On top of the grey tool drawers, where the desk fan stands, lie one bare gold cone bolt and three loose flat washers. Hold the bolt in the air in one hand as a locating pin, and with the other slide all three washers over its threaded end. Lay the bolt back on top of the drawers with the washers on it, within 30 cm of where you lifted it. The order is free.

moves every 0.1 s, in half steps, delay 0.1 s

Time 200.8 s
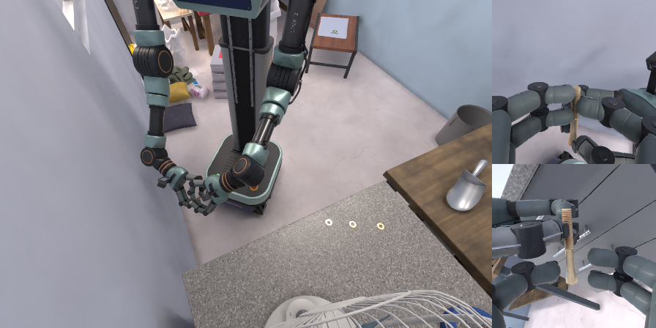C557 R454673331573522435444573461023t500479629i512520630m488520630e422602422 L449667326420559488453451574001t500511630i512493631m488492631e526608403

hold
hold
L499498502
hold
R501496502
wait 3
Rt500505500i500495500m500495500
hold
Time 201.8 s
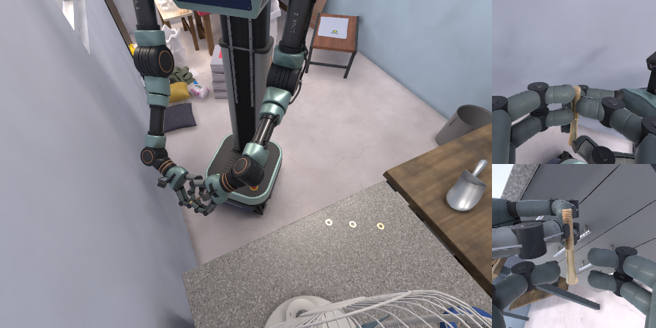C557 R454673331573522435444573461022t500480629i512519630m488519630e422602422 L449667326420559488453451574001t500511630i512493631m488492631e526608403

Ri500495500m500495500
Rt500503500i500495500m500495500
Rt500503500i500495500m500495500
Rt500503500i500495500m500495500
Rt500503500i500495500m500495500
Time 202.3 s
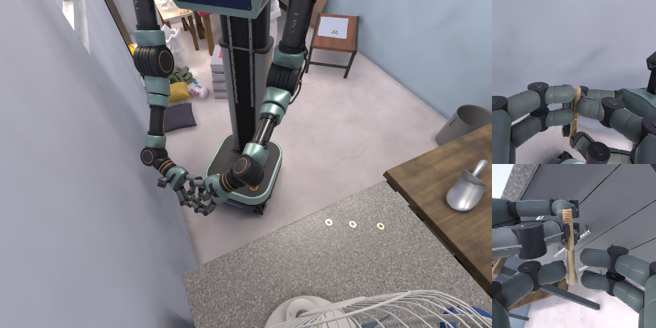C557 R454673331573522435444573461009t500486629i512512630m488512630e422602422 L449667326420559488453451574001t500511630i512493631m488492631e526608403

Rt500499500i500495500m500495500
Ri500495500m500501500
Rt500501499i500499500m500499499
Rt500506497i500498498m500497498
Rt500510495i500496496m500493496
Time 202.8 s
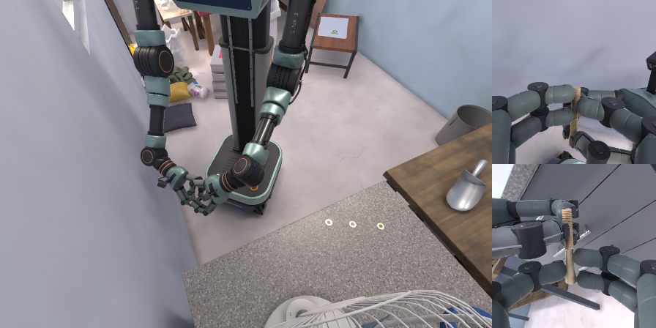C557 R454673331573522435444573461005t500486629i512508631m488509630e422602422 L449667326420559488453451574001t500511630i512493631m488492631e526608403

Rt500510495i500494496m500492496
Rt500509495i500493496m500492496
hold
Rm500492496
hold
Lt500497498i500504498m500503498
Lt500499500i500501500m500501500
Lt500501500i500499500m500499500
Lt500503500i500497500m500497500
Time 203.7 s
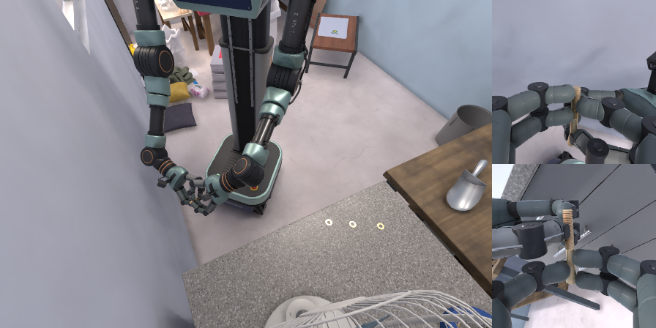C557 R454673331573522435444573461002t500488629i512506630m488508630e422602422 L449667326420559488454451574002t500511630i512492631m488492631e526608403

Lt500505500i500496500m500496500
Lt500507500i500491500m500492500
Lt500508500i500490500m500491500
Lt500505500
hold
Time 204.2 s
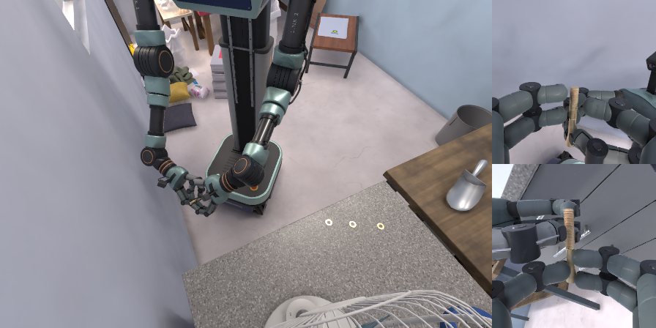C557 R454673331573522435444573461002t500488629i512506630m488508630e422602422 L449667326420559488453451574019t500519630i512483631m488483631e526608403

hold
hold
hold
L508492502
L522482504
L544468506499500498500
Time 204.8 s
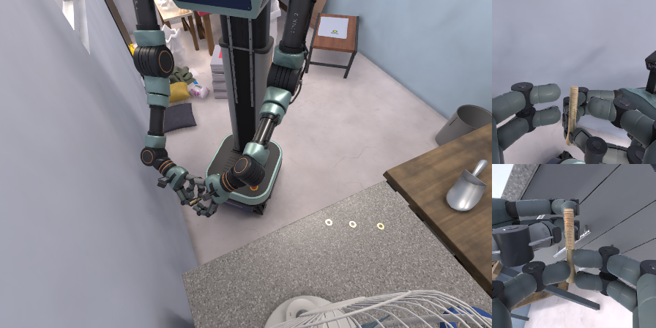C557 R454673331573522435444573461002t500488629i512506630m488508630e422602422 L451665326420559488453451574023t500520630i512480631m488481631e527609404

L565452505499498496500
L581440499498494493500
L590432489495492488500
R499498502497498505500 L592432481492490483500
R498500499486494515500 L591430477491486479500
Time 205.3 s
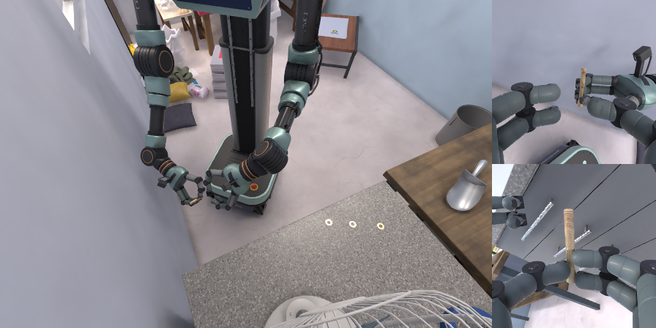C557 R454673331573522436443572461002t500488629i512506630m488508630e422602422 L471651324426565482446458573023t500520630i512480631m488481631e544609409

R499502498479492525500 L590434474491484479500
R499504496476492529500 L588434472489484478500
R501504498476492529500 L591434471490486477500
R499502496474492526500 L589434470492486477500
R499502498474492528500 L591436469492486475500
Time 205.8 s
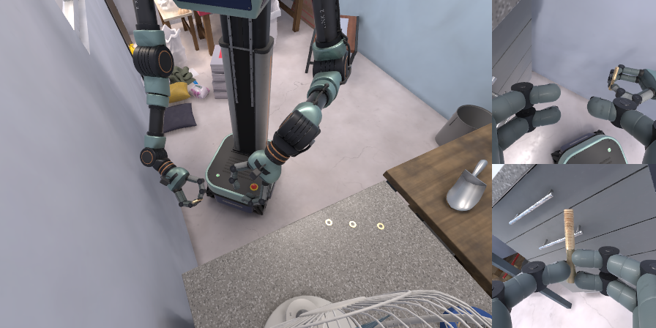C557 R454674330572526436433548443002t500488629i512506630m488508630e422601421 L495635317444576468429477567023t500520630i512480631m488481631e567602404

R497502495474492528500 L594444467495486472500
R497502497476492529500 L596452466502488469500
R497502495476492529500 L601462465508490469500
R497502497474492528500 L597478464515492469500
R497500495474490528500 L590492466521496468500
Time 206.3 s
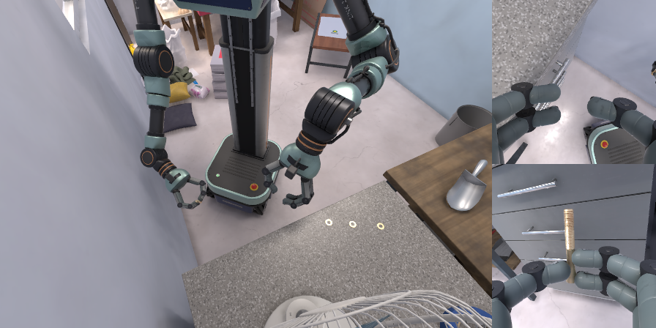C557 R453675328570529434429512430002t500488629i512506630m488508630e422601421 L523624307471590468419495559023t500520630i512480631m488481631e586587390

R495500495476492527500 L579506469527498470500
R495500495476492527500 L572514472529500470500
R495500495474492526500 L567520475530500473500
R496498493474490528500 L566526476530502473500
R496498493474492528500 L557534480527502476500
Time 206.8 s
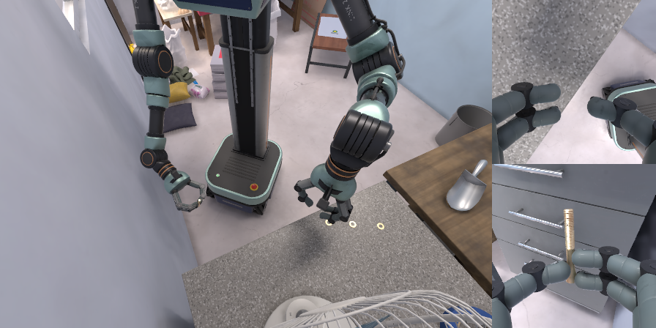C557 R452676326568531433436479426002t500488629i512506630m488508630e422600419 L542630300494600493419499558023t500520630i512480631m488481631e577588377

R496498493476492529500 L537544487519500482500
R495498495476492527500 L518540496509500490500
R495496495474492526500 L506522502
R495496497480494521500
R498496499488496513500
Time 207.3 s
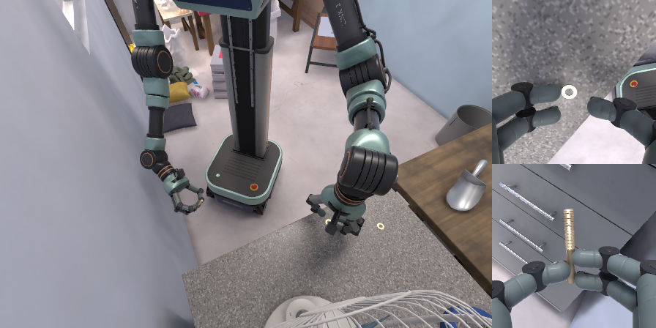C557 R451676324565532431448453429002t500488629i512506630m488508630e422600419 L546637299500600500419500559023t500520630i512480631m488481631e570590374

Rt500509495i500494497m500492495 L499496504500500500500
hold
hold
hold
hold
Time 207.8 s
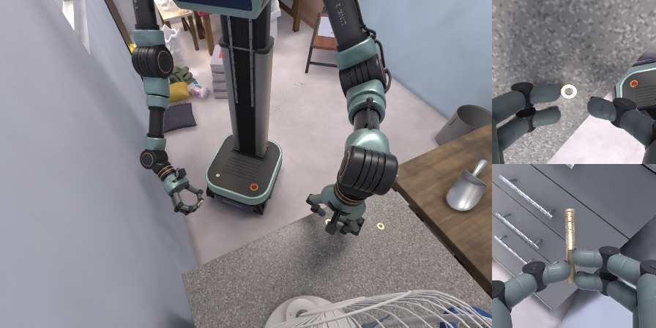C557 R451676324565532431449451429001t500488629i512507630m488508630e422600419 L546637299500600500419500559023t500520630i512480631m488481631e570590374

L499496502
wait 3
L499498502
L499502502
L501508502
L503510503
L504510501
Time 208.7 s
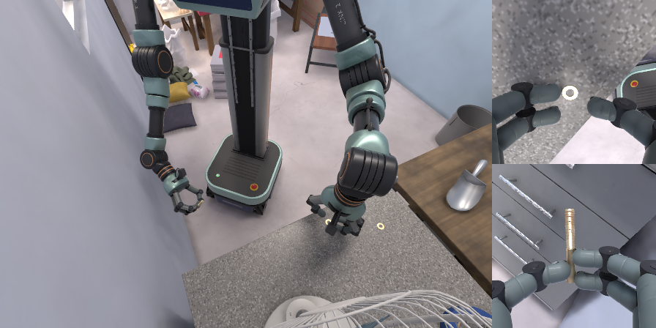C557 R451676324565532431449451429001t500488629i512507630m488508630e423600419 L546638299500600500419500559023t500520630i512480631m488481631e570590374

L504508501
L501508502
L501508502
L499508502
L499506502
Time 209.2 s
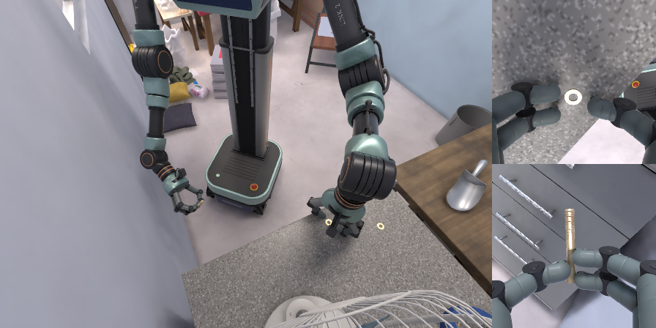C557 R451676324565532431449451429001t500488629i512507630m488508630e423600419 L547641298500600500419500559023t500520630i512480631m488481631e570591374

L499504502
L501504502
L499504504
L499506504
L499498502
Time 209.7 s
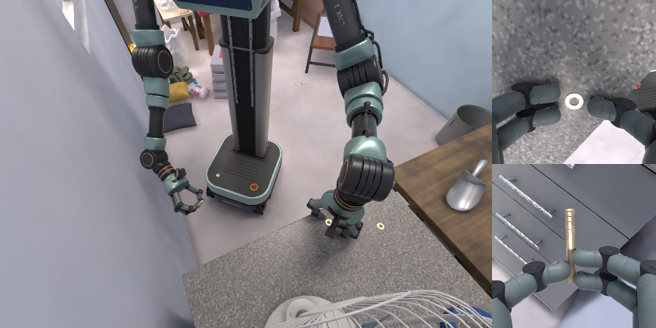C557 R451676324565532431449451429001t500488629i512507630m488508630e422600419 L547642298500600500419500559023t500520629i512480631m488481631e569591375

L499496502
hold
hold
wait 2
L499498504t500494500i500505500m500504500
Lt500493500m500505500
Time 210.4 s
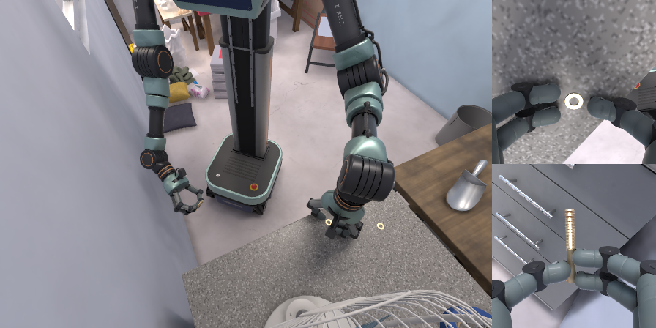C557 R451676324565532431449451429001t500488629i512507630m488508630e423600419 L547642298500600500419500559021t500519630i512481631m488481631e569591375

Li500505500m500505500
Li500505500m500505500
Lt500498500i500505500m500505500
Lt500498500i500505500m500505500
L499500504t500499500i500505500m500505500
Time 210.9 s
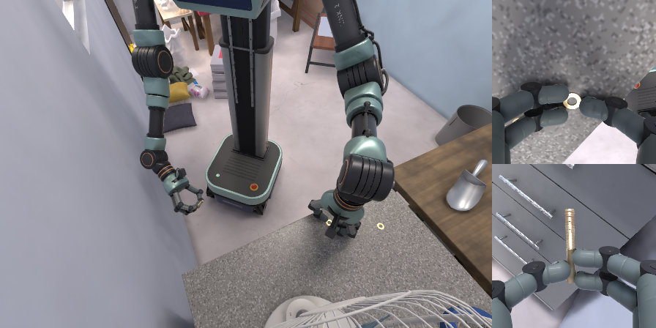C557 R451676324565532431449451429001t500488629i512507630m488508630e422600419 L547642298500600500419500559008t500514630i512489631m488489631e569591375

Lt500501499i500506499m500506499
Li500506499m500506499
L499500502i500506499m500506499
Lt500496498i500502498m500502498
Lt500493497i500502497m500502497
Lt500492496i500503497m500503497
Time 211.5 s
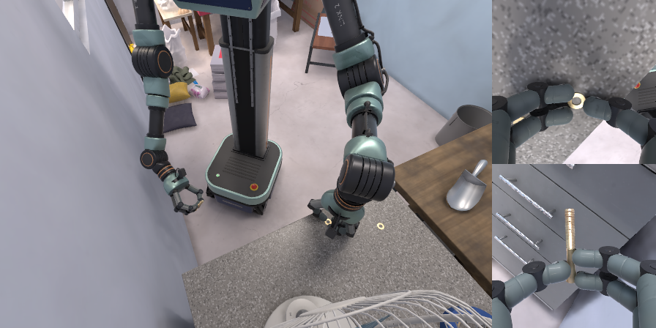C557 R451676324565532431449451429001t500488629i512507630m488508630e422600419 L547642298500600500419500559008t500516630i512491631m488491631e569591375

hold
hold
L499482502
L497464503498500501500
L481444509490500508500
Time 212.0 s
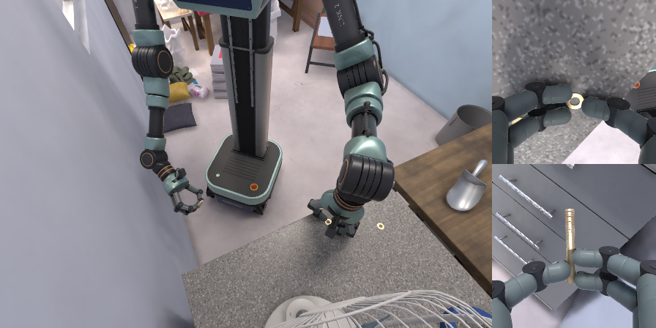C557 R451676324565532431449451429001t500488629i512507630m488508630e422600419 L547639298499600499419500558008t500515630i512491631m488490631e571590374

L461438521482500514500
L445444529474500520500
L435456532471500523500
L429466535470500527500
Ri500493496m500492496 L422472535469500529500
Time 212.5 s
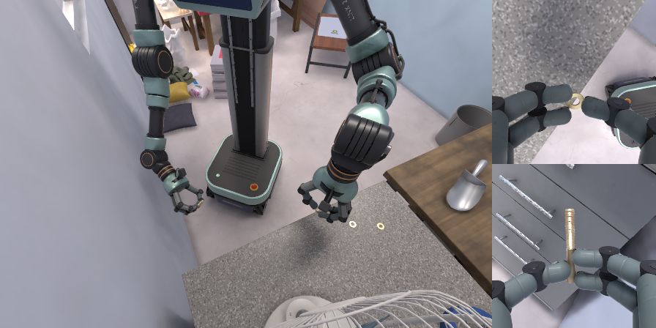C557 R451676324565532431449451429001t500488629i512507630m488508630e422600419 L533627304483596477419499559008t500515630i512491631m488491631e584586384

L413484539474502528500
L400498541478504529500
L393514544485504525500
L395528542492506521500
L398542541502508515500
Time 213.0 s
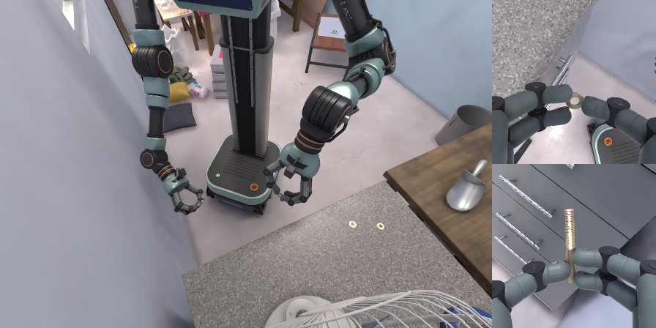C557 R451676324565532431449451429001t500488629i512507630m488508630e422600419 L508628313462585463421492561008t500515630i512491631m488491631e574598398

L400552539509510513500
L401556537511510511500
L403558536514510510500
L403560536514510508500
L408560535514512508500
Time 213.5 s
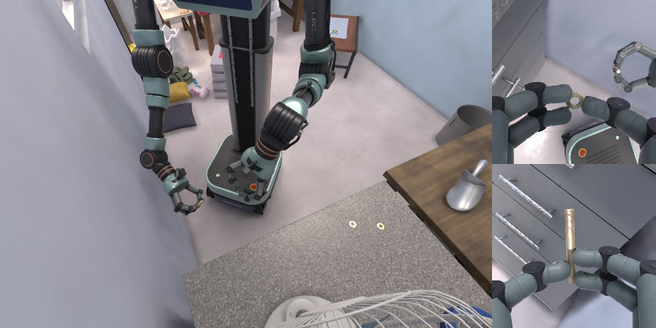C557 R451676324565532431449451429001t500488629i512507630m488508630e422600419 L482642322451584475428478566008t500515630i512491631m488491631e542609408

L408564533512510508500
L412564528511508507500
L422566520509506505500
L440560509505504503500
L458550501
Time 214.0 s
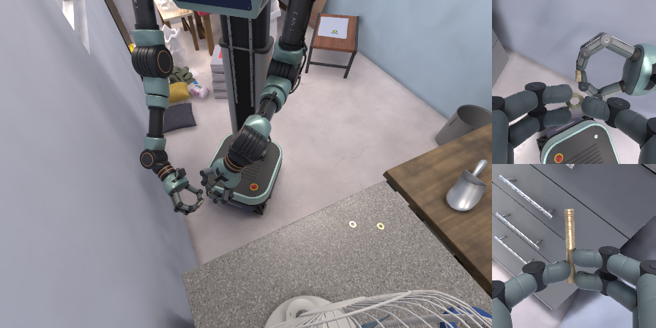C557 R451676324565532431449451429001t500488629i512507630m488508630e423600419 L461659328446583486434468569008t500515630i512491631m488491631e523609410

L476534498
L490516499
L498504499
hold
hold
hold
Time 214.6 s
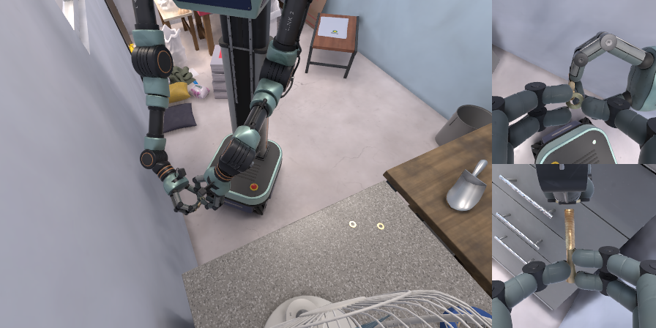C557 R451676324565532431449451429001t500488629i512507630m488508630e423600419 L458664327445583486435468569008t500515630i512491631m488491631e521608408

hold
L502498501
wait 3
L500500500
L501504498
L501506498
L499504498
L498502499
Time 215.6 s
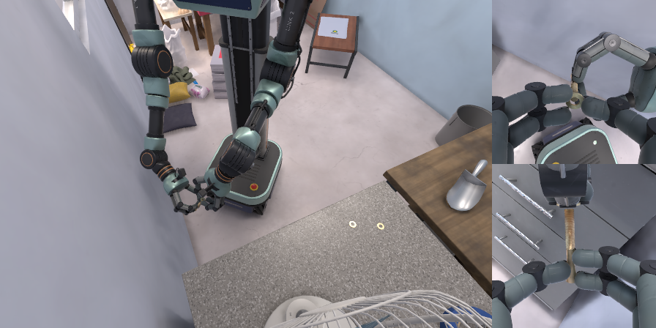C557 R451676324565532431449451429001t500488629i512507630m488508630e422600419 L458665326445583486435468569008t500515630i512491631m488491631e521608407

L498502501
L497504503
L498504501
L496504501
L496506501
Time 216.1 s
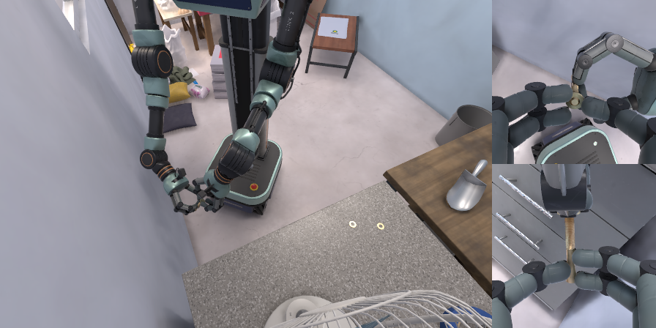C557 R451676324565532431449451429001t500488629i512507630m488508630e422600419 L457667326445583486435468569008t500515630i512491631m488491631e520608407

L494508500
L494508500
L494508500
L494508500
L494506498
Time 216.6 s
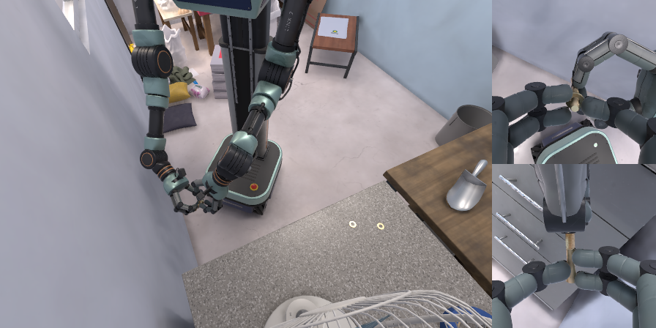C557 R451676324565532431449451429001t500488629i512507630m488508630e423600419 L456669326445583486435468569008t500515630i512491631m488491631e519608406

L494506500
L496506501
L498502501
hold
hold
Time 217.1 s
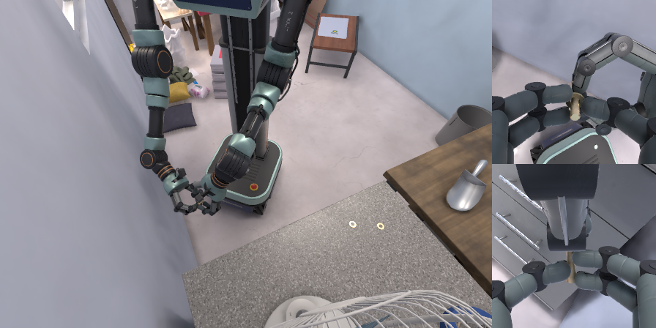C557 R451676324565532431449451429001t500488629i512507630m488508630e423600419 L454671326445583486435468569008t500515630i512491631m488490631e518608405

hold
Lt500496497i500501498m500501498
Lt500501499i500495499m500495499
Lt500505500i500491500m500491500
Lt500506500i500490500m500490500
Li500493501m500493501
Li500497500m500497500
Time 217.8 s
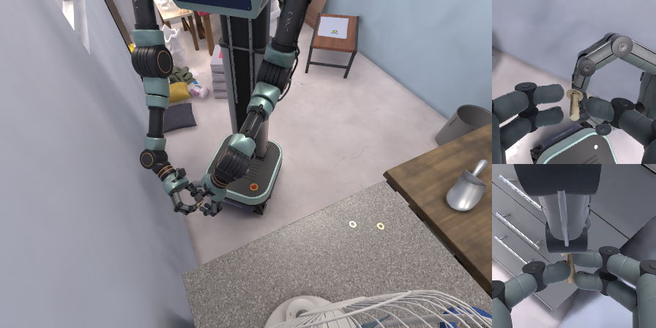C557 R451676324565532431449451429001t500488629i512507630m488508630e423600419 L454671326445583486435468569023t500521629i512480631m488480631e518608405

hold
L501496502
L511482505
L523464506
L542444505499500498500
L560430502497498497500
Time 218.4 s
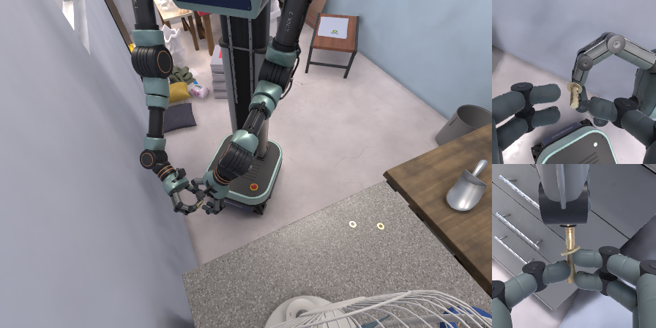C557 R451676324565532431449451429001t500488629i512507630m488508630e422600419 L460663326446583486434469569024t500521629i512480630m488480630e521608408

L578428494493496496500
L589432487491494494500
L594436480489492493500
L594440476488492492500
L594444474488492492500
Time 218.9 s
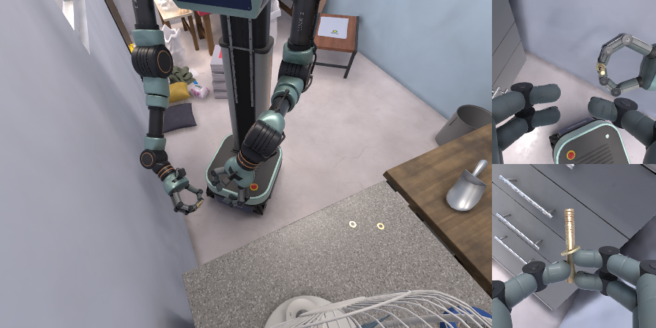C557 R451676324565532431449451429001t500488629i512507630m488508630e422600419 L483646322452584475428479567024t500521629i512480630m488480630e540609409

L597444472488490491500
L599444471488490491500
L595446472488492492500
L599446471486492490500
L597448472488490491500
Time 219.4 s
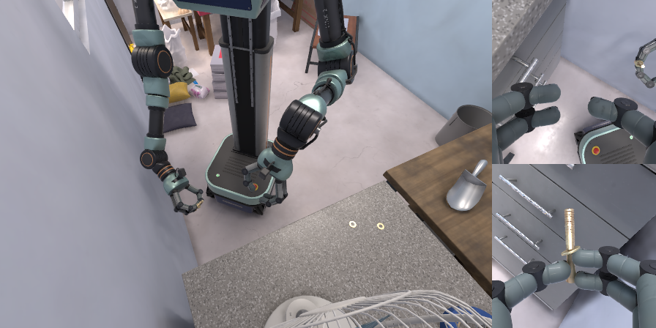C557 R451676324565532431449451429001t500488629i512507630m488508630e422600419 L509633314462584462422493562024t500521629i512480630m488480630e572600402

L595452472490492489500
L597456470495492486500
L601466469504494485500
L604476466512496480500
L598490466520496479500
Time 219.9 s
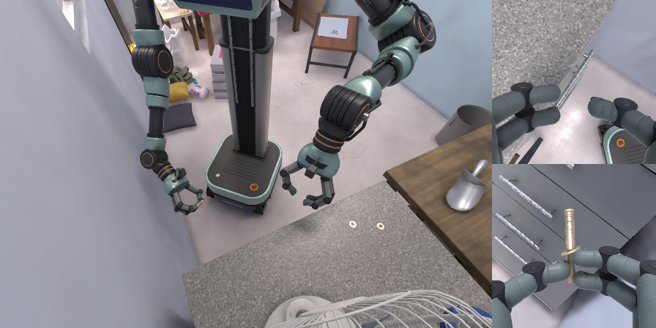C557 R451676324565532431449451429001t500488629i512507630m488508630e422600419 L532625306474588461419501558024t500521629i512480630m488480630e600570389

L591502469527498476500
L582510472531500477500
L573518476533500478500
L568524477533500478500
L564532478533502478500
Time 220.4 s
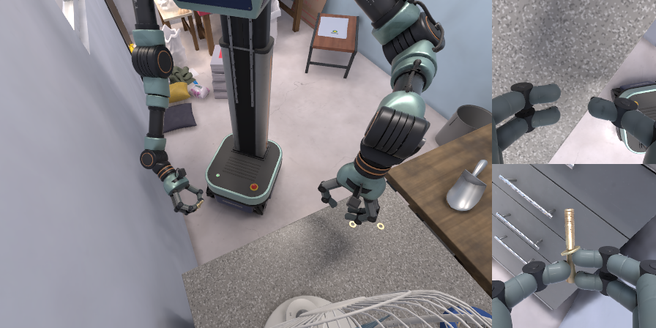C557 R451676324565532431449451429001t500488629i512507630m488508630e422600419 L556629299493599490418500558024t500521629i512480630m488480630e591576380

L545538487526502482500
L524544494516500488500
L510532501
Rt500508496i500493495m500492495 L501512502
hold
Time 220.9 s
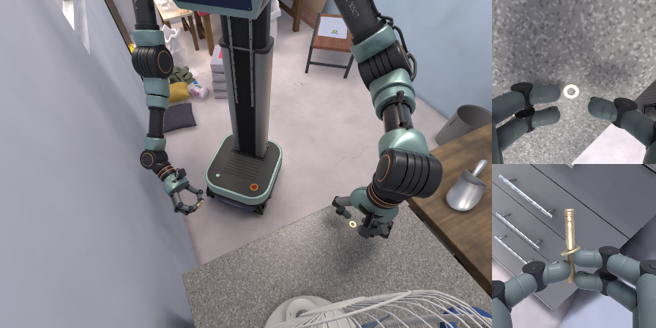C557 R451676324565532431449451429001t500488629i512507630m488507630e423600419 L561637297500600500419500558024t500521629i512480630m488480630e581583374

hold
L499498502
hold
hold
L499496504
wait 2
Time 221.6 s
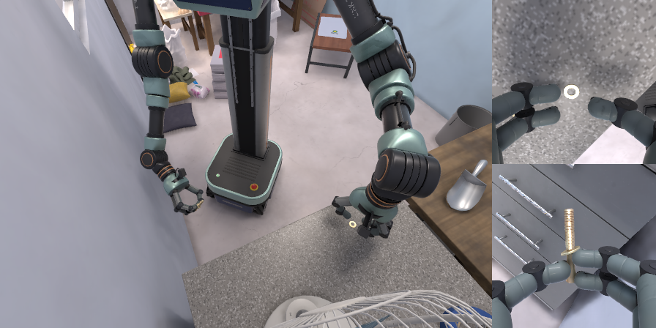C557 R451676324565532431449451429001t500488629i512507630m488507630e422600419 L561637297500600500419500558024t500521629i512480630m488480630e581583375

L497498503
hold
L499500502
L501504502
L501508502
L501508502
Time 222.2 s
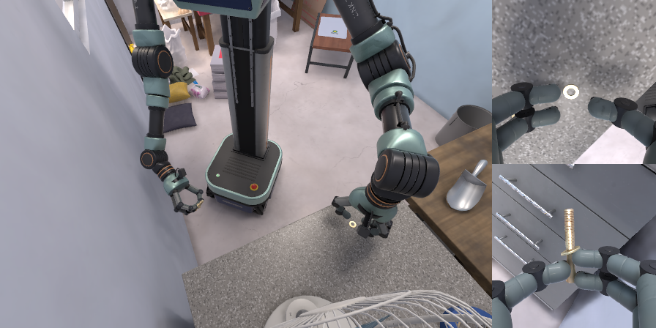C557 R451676324565532431449451429001t500488629i512507630m488508630e422600419 L561638297500600500419500558024t500521629i512480630m488480630e580584375

L502508501
L502508501
L501508502
L501508502
L501508502
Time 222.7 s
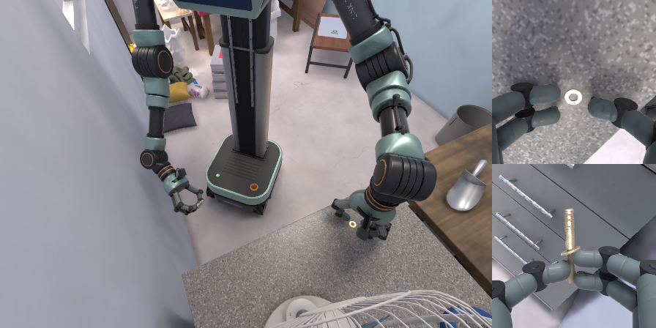C557 R451676324565532431449451429001t500488629i512507630m488508630e422600419 L562641297500600500419500558024t500521629i512480630m488480630e579584375

L499506502
L499504502
L499504504
L499496504
hold
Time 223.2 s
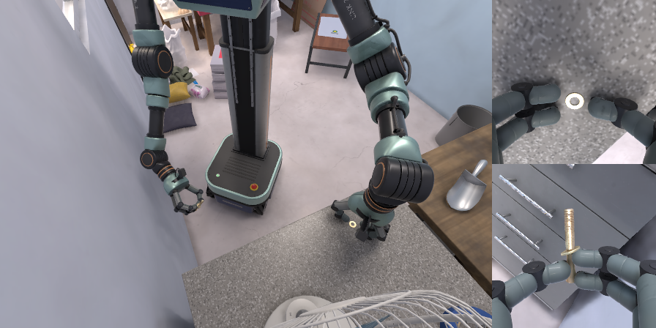C557 R451676324565532431449451429001t500488629i512507630m488508630e422600419 L562642297500600499419501558023t500521629i512481630m488480630e579585375

hold
L499498502
hold
hold
Lt500495500i500503500m500503500
Lt500494500i500505500m500505500
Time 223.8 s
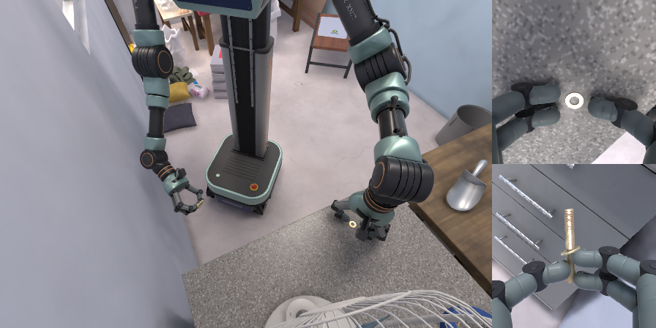C557 R451676324565532431449451429001t500488629i512507630m488507630e422600419 L562642297500600500419500558020t500519629i512482630m488482630e579585375

hold
Lt500497500i500505500m500505500
Lt500498500i500505500m500505500
Lt500498500i500505500m500505500
Lt500497500i500505500m500505500
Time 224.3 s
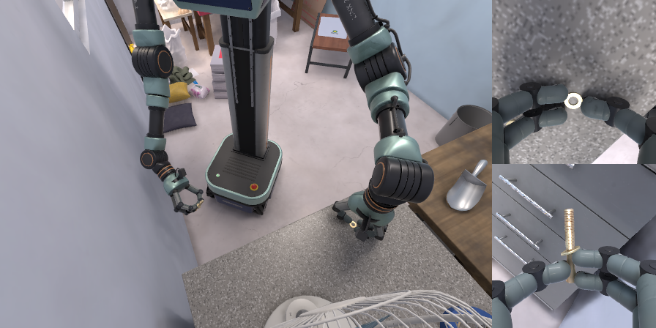C557 R451676324565532431449451429001t500488629i512507630m488508630e422600419 L562642297500600500419500558009t500514629i512489630m488489630e579585375

Lt500496500i500505500m500505500
L499500504t500500499i500501499m500501499
Lt500498497i500502498m500502498
Lt500496496i500503497m500503497
hold
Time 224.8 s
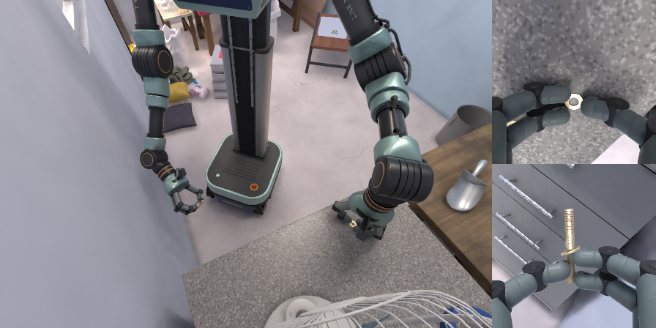C557 R451676324565532431449451429001t500488629i512507630m488508630e422600419 L562642297500600500419500558008t500515629i512489630m488489630e579585375

Lt500494497i500504498m500504498
hold
L499498502t500495498
L499496502
L499484502
L497470503
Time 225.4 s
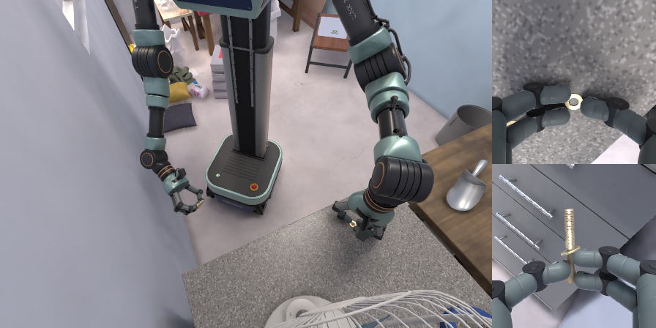C557 R451676324565532431449451429001t500488629i512507630m488508630e422600419 L562642297500600500419500558008t500514629i512489630m488489630e579585375

L486450507493500504500
L469438514485500510500
L453442522475500514500
L441454526471500517500
L434464528468500520500
